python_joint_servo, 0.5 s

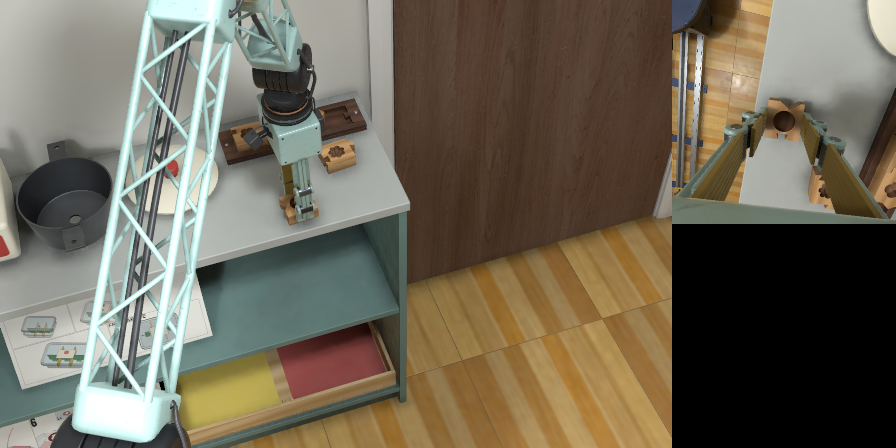R joints 30 51 104 0 25 56, 704 -384 37, 0 0 -100, 100 8 0, 54. Torso joints 162. Camera -590 -135 1521, 62 -15 -77, -30 -95 -5
arm.servo_j([0.519, 0.894, 1.808, 0.005, 0.441, 0.971])
arm.gripper.move(0.054)
torso.move(0.162)

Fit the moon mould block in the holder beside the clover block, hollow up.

arm.servo_j([0.521, 0.862, 1.804, 0.005, 0.477, 0.970])
arm.gripper.move(0.042)
